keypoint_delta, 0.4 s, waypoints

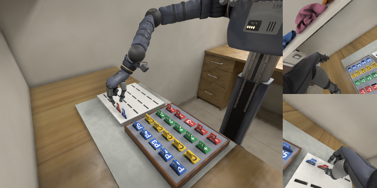R -119 376 553, -5 100 -3, -88 -6 -47, 8, tips 15 30 125, 16 64 126, 7 44 74, -10 40 66, -22 39 60. L 181 -4 312, 0 100 0, 78 0 63, 96, tips 15 12 123, 21 -106 124, 4 -106 125, -13 -107 122, -28 -104 102. Base. Camera 1325, -1 53 85, 100 3 0

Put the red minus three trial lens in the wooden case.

R499516499494500496508501504t500506500i500491500m500500500r500500500l500500500 L500500500 B500500500
